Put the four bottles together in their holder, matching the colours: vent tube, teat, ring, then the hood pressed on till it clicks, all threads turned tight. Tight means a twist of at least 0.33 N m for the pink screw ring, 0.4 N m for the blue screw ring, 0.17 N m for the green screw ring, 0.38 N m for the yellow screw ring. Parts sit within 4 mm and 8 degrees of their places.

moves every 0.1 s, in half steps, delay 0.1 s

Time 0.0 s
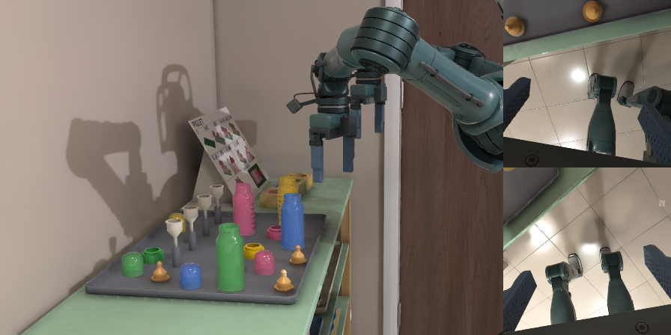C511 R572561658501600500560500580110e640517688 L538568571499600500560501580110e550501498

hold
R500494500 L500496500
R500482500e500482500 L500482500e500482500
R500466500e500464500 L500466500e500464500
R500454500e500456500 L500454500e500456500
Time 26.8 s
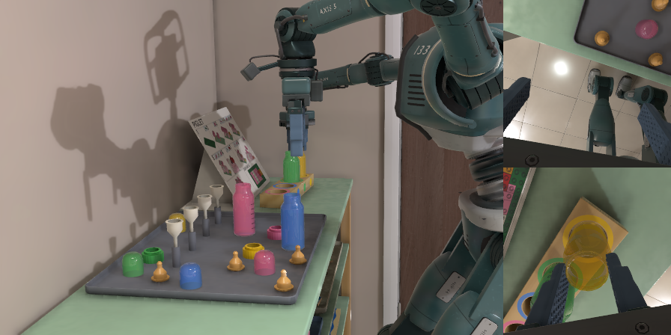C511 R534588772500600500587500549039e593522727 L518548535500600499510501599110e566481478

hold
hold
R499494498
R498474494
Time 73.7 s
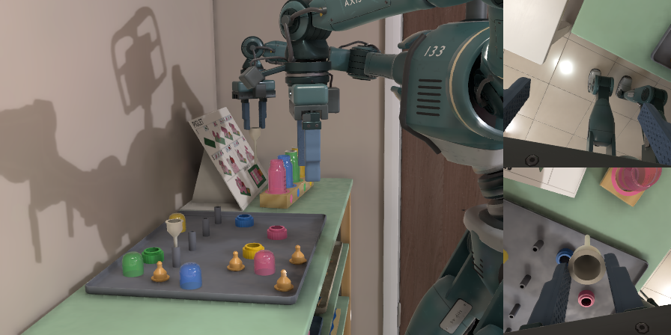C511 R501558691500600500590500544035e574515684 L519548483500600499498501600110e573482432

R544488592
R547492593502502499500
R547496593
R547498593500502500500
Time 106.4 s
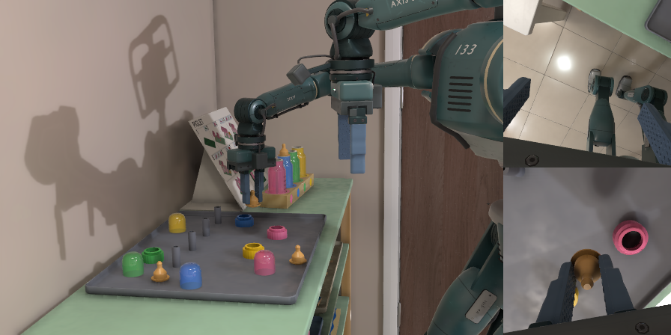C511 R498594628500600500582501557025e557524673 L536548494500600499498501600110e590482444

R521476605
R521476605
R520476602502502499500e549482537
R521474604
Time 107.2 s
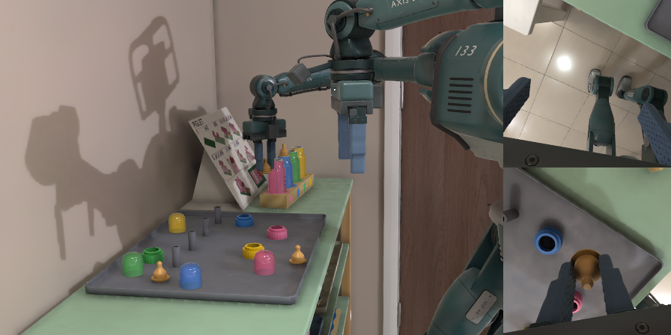C511 R507583674500600500583500556025e579519691 L536548494500600499498501600110e591482444

R521474604
R521474605
R520476602
R518478592
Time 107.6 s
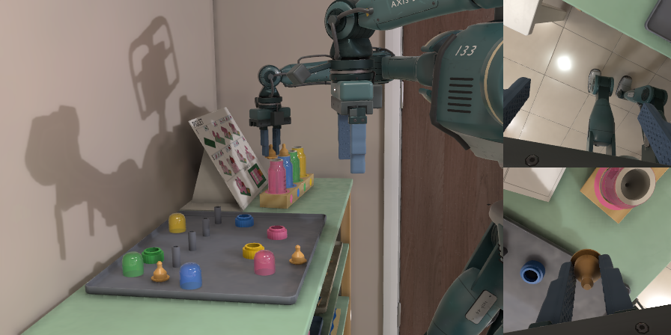C511 R511577697500600500583500556025e586518694 L536548494500600499498501600110e591482444

R515482578
R510488554
R506492532
hold
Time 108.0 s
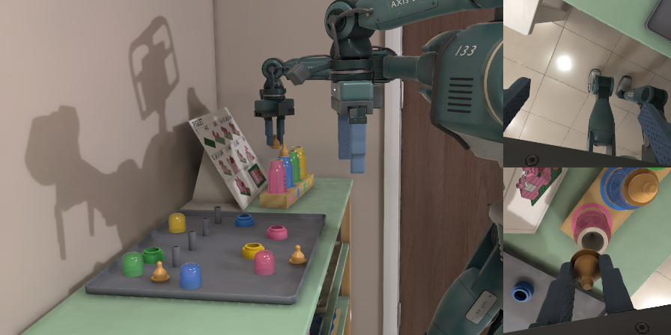C511 R514573714500600500583500555025e587518694 L536548494500600499498501600110e591482444

hold
hold
hold
R501518502
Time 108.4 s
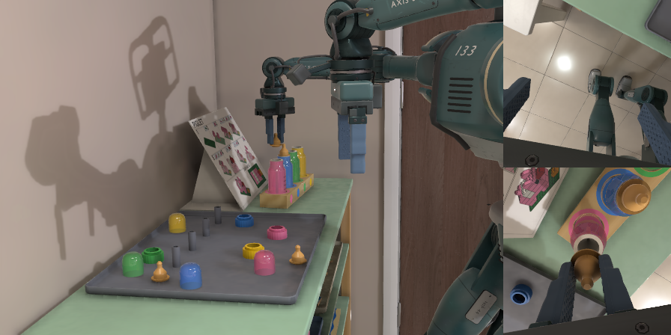C511 R514573715500600500583500556025e587518694 L536548494500600499498501600110e591482444

R501536502
R501542502e498504501
R500540500e496502501
R500532500
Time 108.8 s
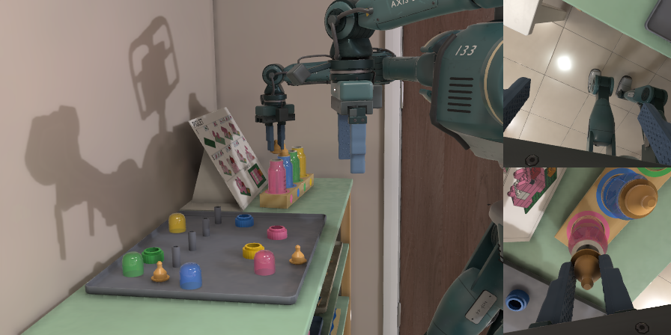C511 R514579716500600500583500556025e586519694 L536548494500600499498501600110e591482444

R500524500
R500512500
hold
hold
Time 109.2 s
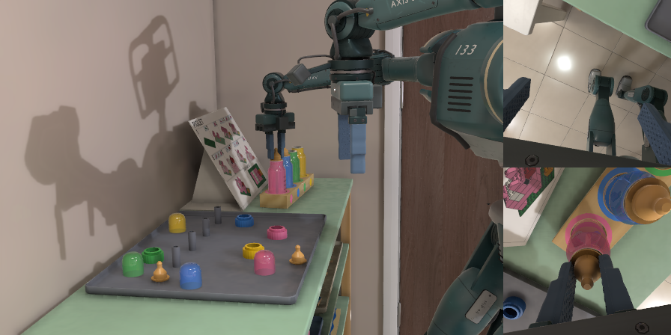C511 R514584716500600500583500556025e586519694 L536548494500600499498501600110e591482444

hold
R500500500499502498520
hold
R500500500500500500500
hold
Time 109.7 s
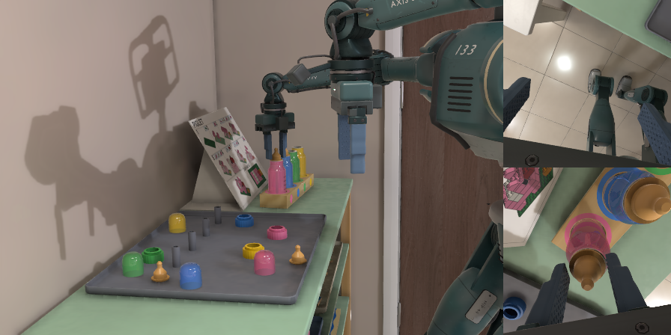C511 R514584716501600500584500555043e585520694 L536548494500600499498501600110e591482444

R500494500
R500472500
R498448494
R488438468500502500500
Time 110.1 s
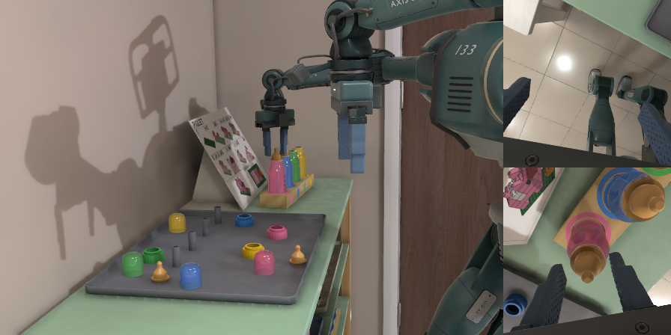C511 R514580715500600500583500555045e586519694 L536548494500600499498501600110e591482444

R477446440500504500500
R467474420500506500500
R460502406500508500500
R458522403500508500500
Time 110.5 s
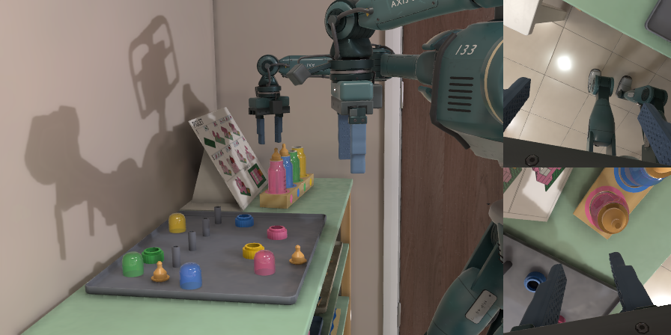C511 R509571701500600500585500552045e584516693 L536548494500600499498501600110e591482444

R461530404500508500500
R461534406498508501500
R462534407498508501500e454502475 Le500500500
R461534406500508500500
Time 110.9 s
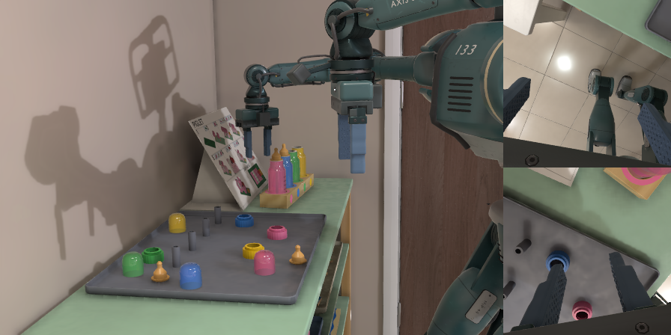C511 R500578680500600500589500547045e576518689 L536548494500600499498501600110e591482444

R460532406500508500500
R461534404500506500500
R462532407498506501500
R461534406498508501500
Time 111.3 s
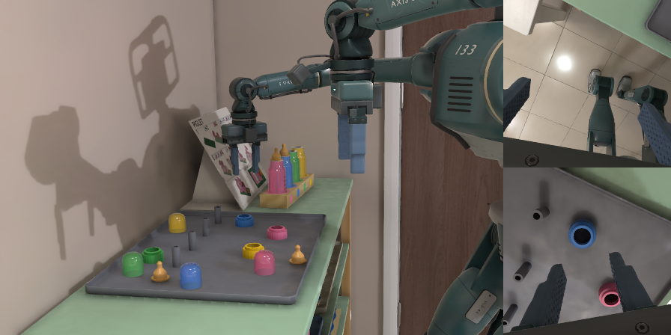C511 R492585659500600500591500542045e565520681 L536548494500600499498501600110e591482444

R461534406500508500500
R460532406500508500500
R460532408500506500500
R462534407500506500500
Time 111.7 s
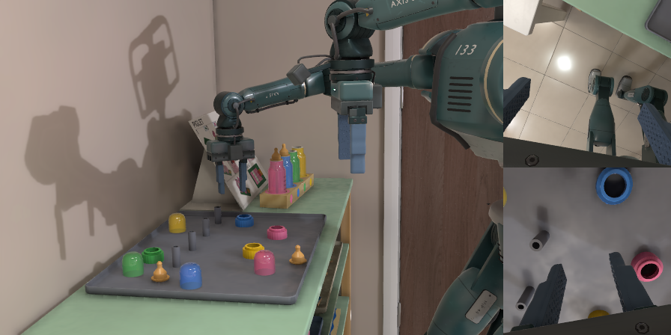C511 R484593638501600500593499536045e553524669 L536548494500600499498501600110e591482444

R462534407501508502500
R464532413499508503500
R469528424498506501500
R479528450
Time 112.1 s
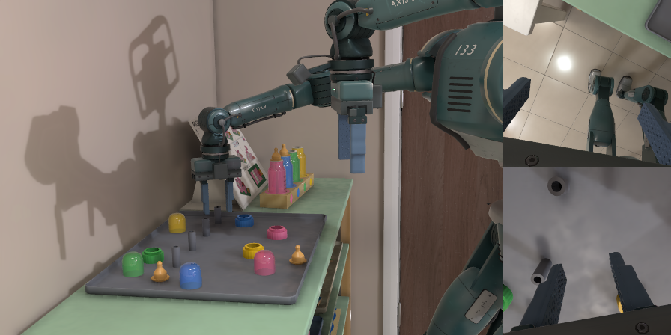C511 R476600619501600500595500531045e543528651 L536548494500600499498501600110e591482444

R490524474501502502500
R496516491
hold
hold
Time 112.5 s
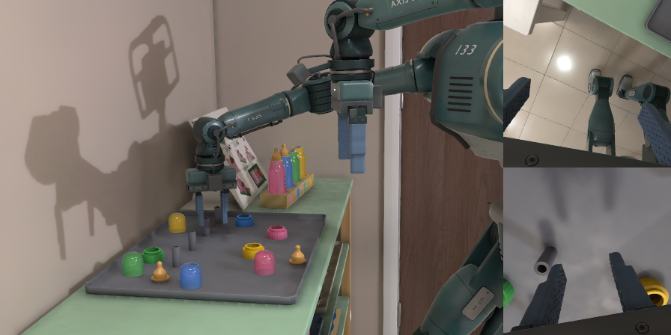C511 R474604613500600500596500529045e541532642 L536548494500600499498501600110e591482444

hold
B503501505
B510505518
B518509536
B526513551
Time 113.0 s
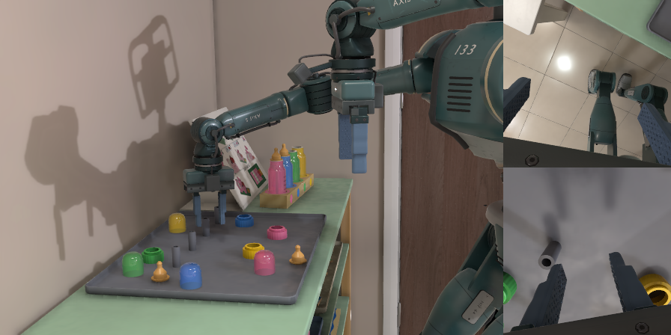C511 R471604609500600500595500531045e538532640 L536548492500600499496501600110e591482442

B530516559
B530516559
B525513551
B518509537
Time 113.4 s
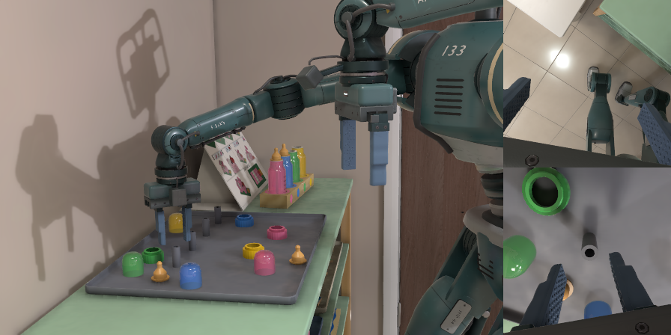C511 R454604575500600500588500547045e514532616 L537548470500600499479501598110e601482431

B509505519
hold
hold
hold
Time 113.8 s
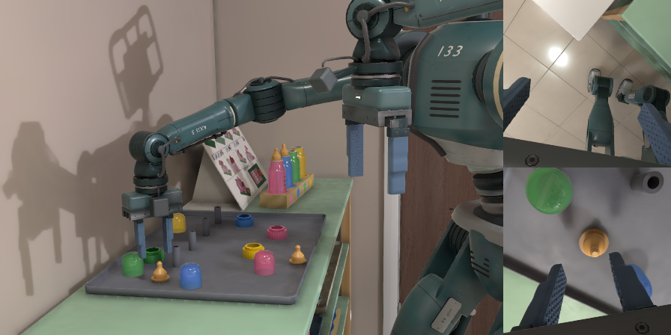C511 R449604560500600500585500553045e506532605 L540548461500600500472500596110e605482427

hold
hold
hold
R504526505
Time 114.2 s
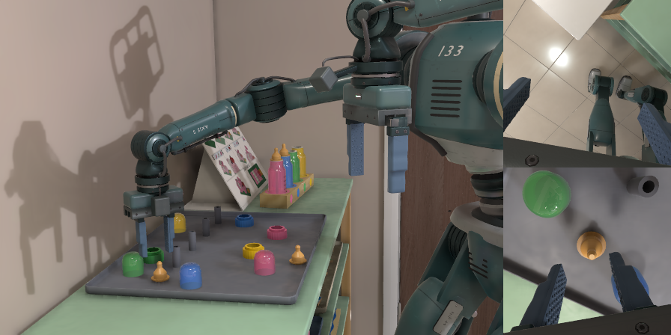C511 R449604560500600500585500553045e506532606 L540548462500600499473501596110e605482427

R507550508
R505558507
R501548502
R502530499
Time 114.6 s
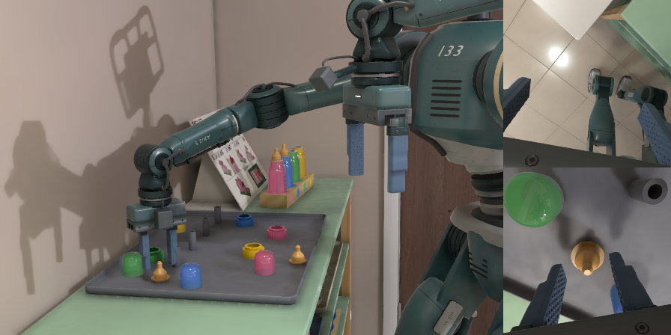C511 R450613562500600500585500553045e507536605 L540548462500600499473501596110e605482427

R500508500
hold
hold
hold
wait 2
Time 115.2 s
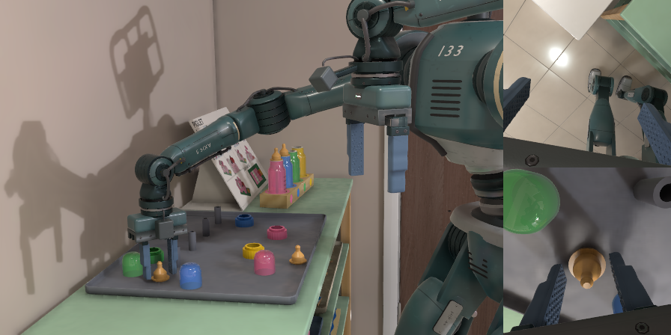C511 R450616562500600500585500553045e507538604 L540548462500600499473501596110e605482427

hold
R503500501500500500478
hold
R500500500
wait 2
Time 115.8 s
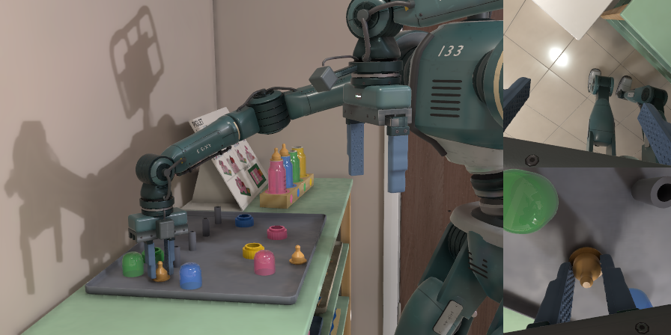C511 R450616562500600500585500553026e507538605 L540548462500600499473501596110e605482427

hold
R501486502500500500496
R500460506
R500438523500498500500
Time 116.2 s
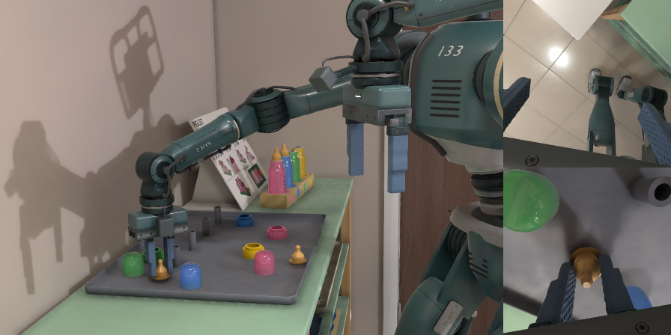C511 R450614562500600500585500553025e507537605 L540548462500600499473501596110e605482427

R506428549500496500500
R510434576500494500500
R513452594499494498500
R511466601501494497500
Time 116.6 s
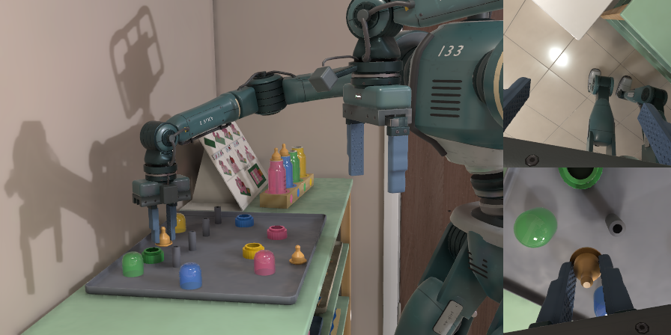C511 R451600575499600500583501556025e507529620 L540548462500600499473501596110e605482427

R512472603501492497500
R512476603500492500500
R512476605500492500500
R512474603500492500500
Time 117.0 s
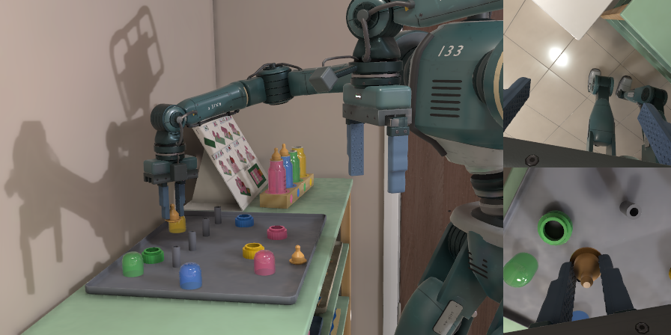C511 R454594597500600500580500560025e513525638 L540548462500600499473501596110e605482427

R512474603500494500500
R512474605502494499500
R512474605501492497500
R512476603499492498500
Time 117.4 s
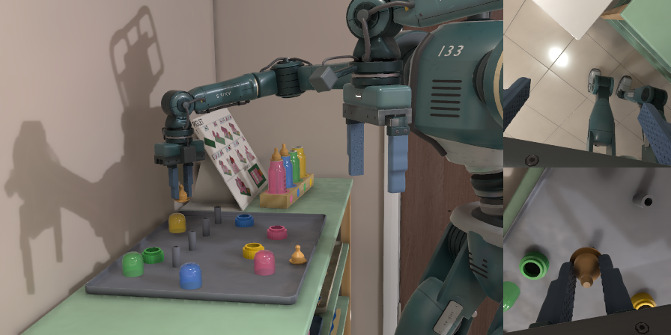C511 R456588620500600500576500565025e522522653 L540548462500600499473501596110e605482427

R512476605500492500500
R512474605500492500500
R512474605500494500500
R512476605502494499500
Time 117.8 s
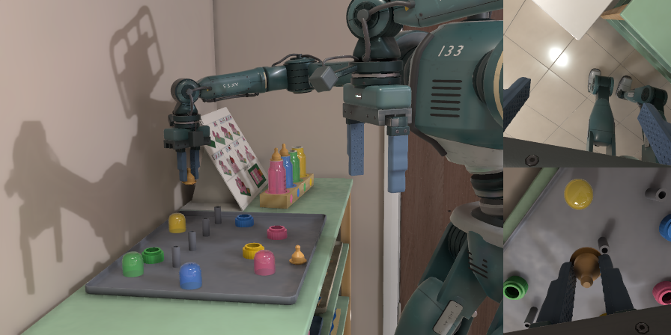C511 R459582643500600499572500569025e530520662 L540548462500600499473501596110e605482427

R512476603502492499500
R512474603502492499500e520488518
R511474605501492502500e515488511
R511476601500494500500e508492505
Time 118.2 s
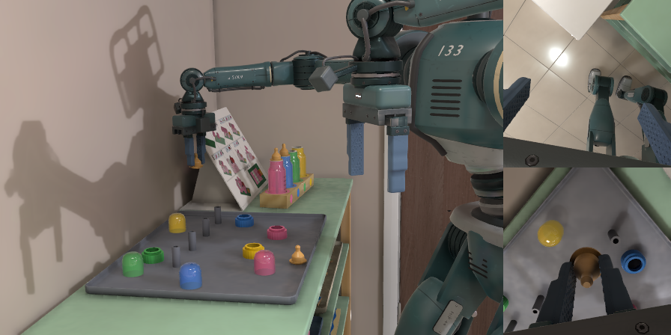C511 R461576666500600500568500573025e535519667 L540548462500600499473501596110e605481427

R512478592500494500500
R509482574502494499500
R506486554502496499500
R501492532
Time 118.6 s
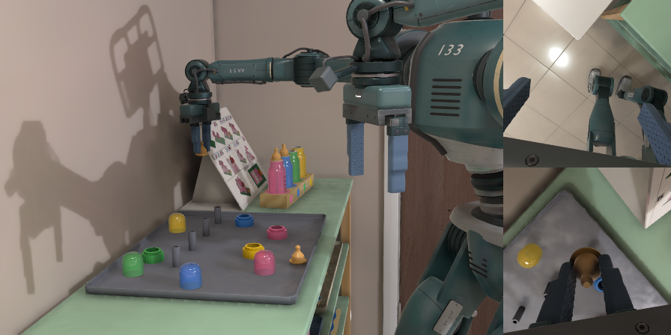C511 R463572684501600500565500576025e536517667 L540548462500600499473501596110e605481427

R501496513
R501500502
hold
hold
hold
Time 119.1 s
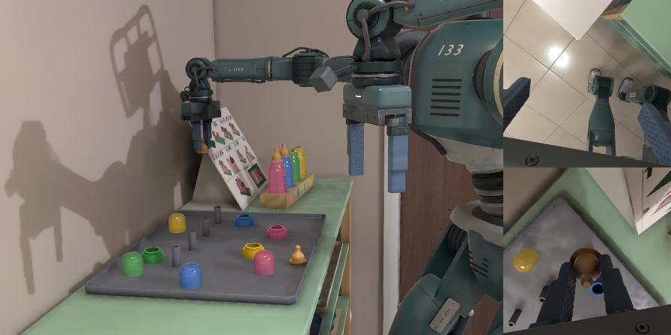C511 R463571687500600500565500576025e535517666 L540548462500600499473501596110e605481427

hold
B499497495
B497491487
B495484478
B493479470
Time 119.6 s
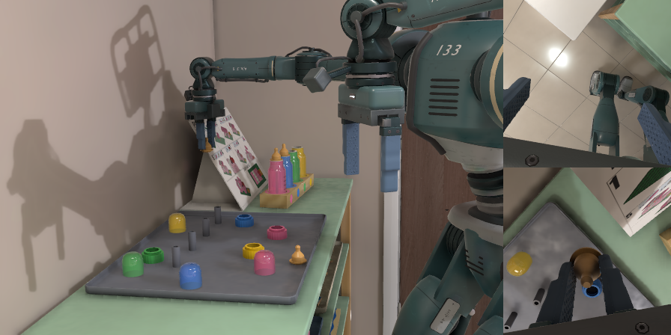C511 R467571693500600500566499575025e537517669 L537548466500600500475500597110e603481429

B491474463
B490470458
B489468454
B489467452
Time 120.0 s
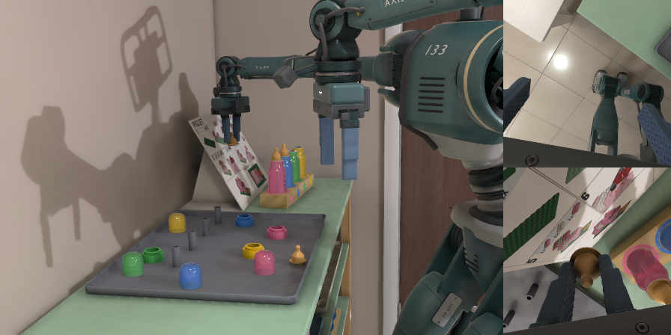C511 R485571722500600500575500566025e551517688 L529548488500600499487501599110e590481442

B489466452
B489468454
B489469456
B491473461
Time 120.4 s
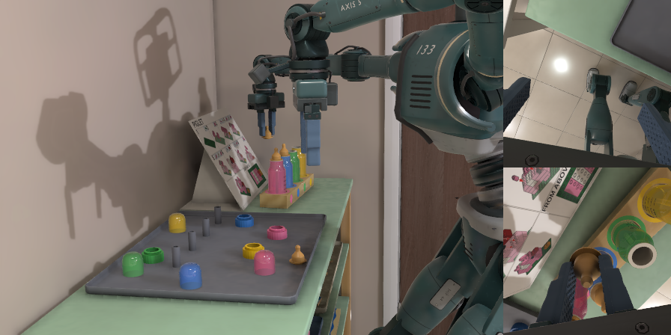C511 R512571754500600500584500555025e573517711 L521548516500600499501501600110e576481461

B493478468
B495483475
B496489484
B498495492
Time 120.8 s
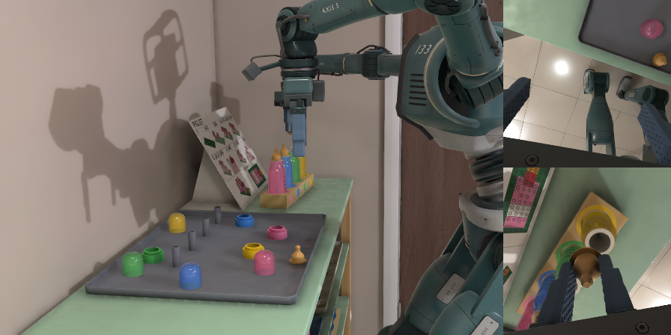C511 R532571771500600500588500547025e590517724 L519548534500600499510501599110e567481476

hold
hold
hold
hold
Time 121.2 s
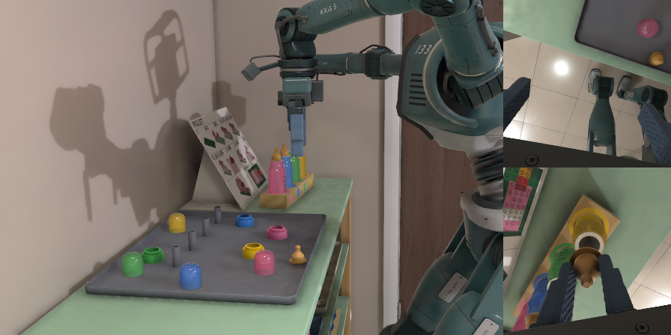C511 R533571772500600500589500546025e592517726 L519548535500600499511501599110e566481478

R504518500
R506538500
R505546502
R503544503
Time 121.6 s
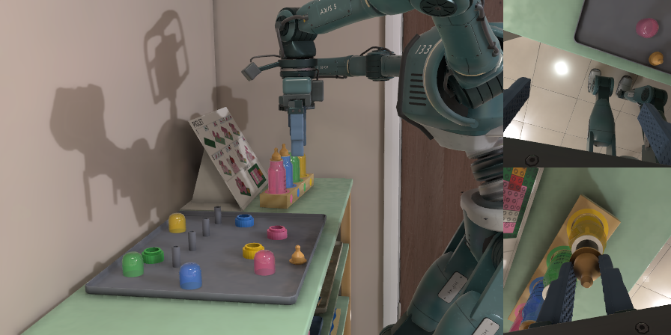C511 R534577772500600500589500546025e593518726 L519548535500600499511501599110e566481478

R500534500
R500524500
R500512500
hold
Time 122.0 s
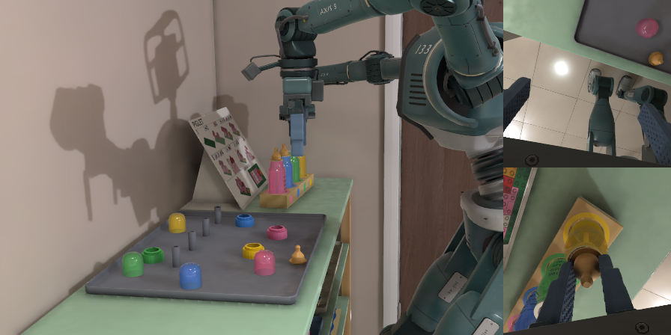C511 R534584773500600500589500546025e592521726 L519548535500600499511501599110e566481478

hold
hold
hold
R497500499
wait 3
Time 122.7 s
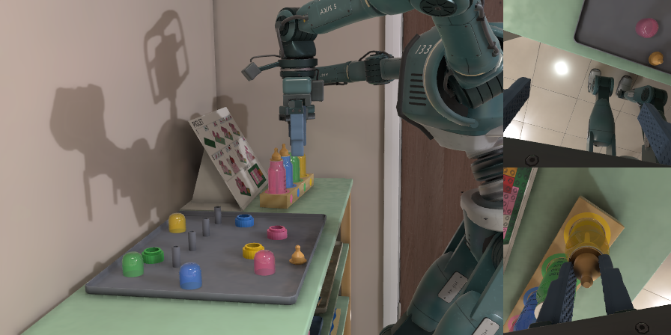C511 R534584772500600500589500546025e592521726 L519548535500600499511501599110e566481478

R500502500
R502504499
hold
hold
R500504500
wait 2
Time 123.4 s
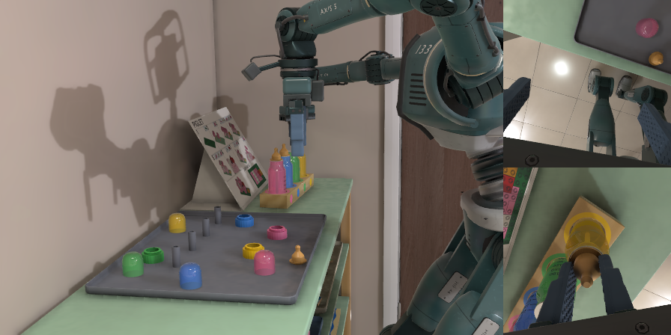C511 R534584772500600500589500546025e593521726 L519548535500600499511501599110e566481478

hold
R500502500500500500520
hold
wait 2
R500494500
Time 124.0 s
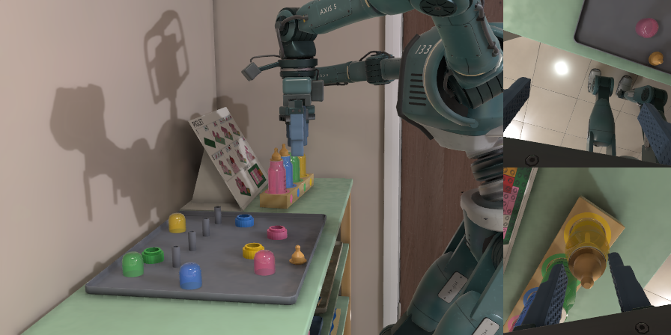C511 R534584772500600500589500546045e593521726 L519548535500600499511501599110e566481478

R500472500
R500448496
R499438470500496500500
R496444439500492500500
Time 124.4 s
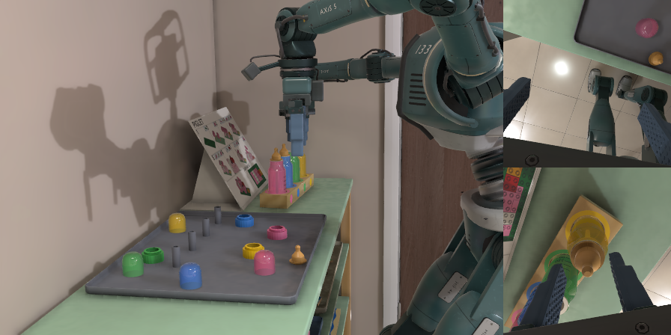C511 R534578772500600500589500546045e594519726 L519548535500600499511501599110e566481478

R493466415500490500500
R492490402500488500500
R492500396499486498500
R491502392499486498500
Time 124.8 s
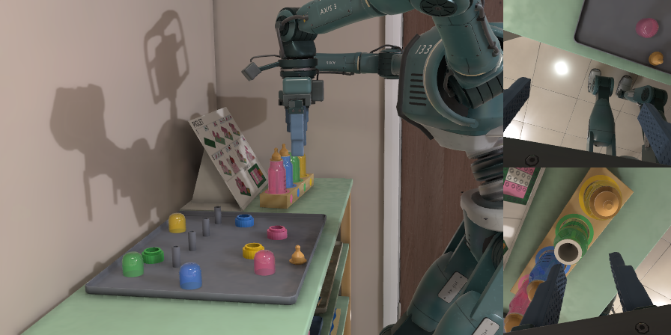C511 R533570755500600501585500553045e603518728 L519548535500600499511501599110e566481478

R491502392498486501500
R492502391498486501500
R491502394497486499500
R491506392497486499500
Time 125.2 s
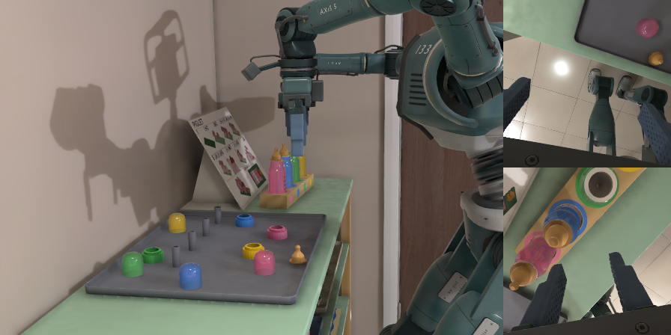C511 R531570731500600501579500561045e607518729 L519548535500600499511501599110e566481478

R491510392498488501500
R491514394500488500500e473494497 Le500500500
R490518397500486500500
R490522397498486501500
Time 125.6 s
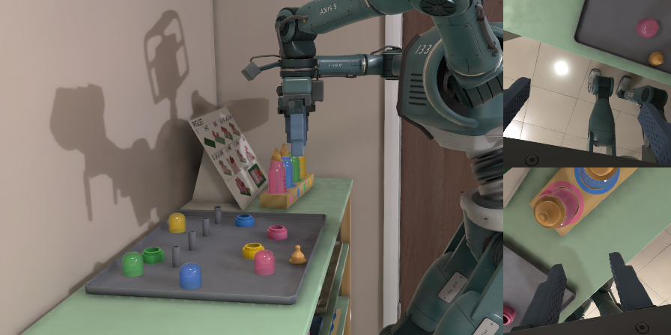C511 R530572708500600501572500569045e602518728 L519548535500600499511501599110e566481478

R493526398497488499500
R492526396499488498500
R490526397500486500500
R492526396498486501500
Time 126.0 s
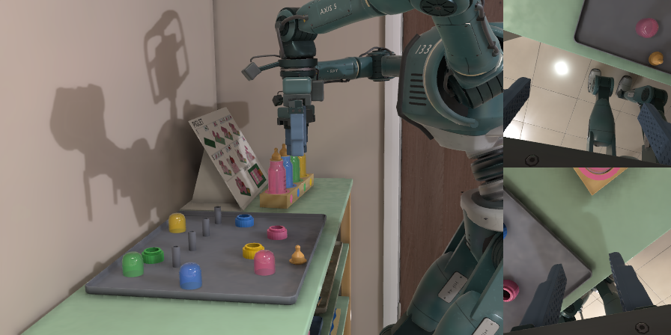C511 R528577685500600500565499576045e591519726 L519548535500600499511501599110e566481478

R493526398498486501500e428508470
R491526398500488500500e424506465
R490526397500488500500e421508457
R492524396500486500500
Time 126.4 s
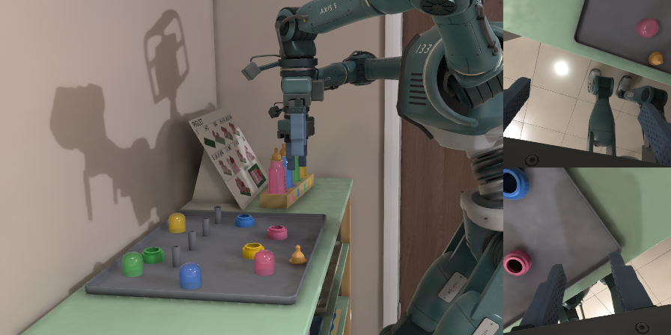C511 R527583663500600500557500582045e575521719 L519548535500600499511501599110e566481478

R493524398500486500500
R491526398498488501500
R491526398498488501500
R492526396500486500500
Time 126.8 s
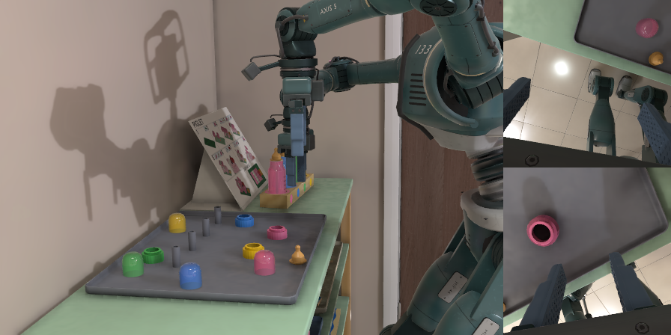C511 R525588640500600500549500587045e559524707 L519548535500600499511501599110e566481478

R492526396500486500500
R492526396498488501500
R493526398498488501500
R493526398500486500500
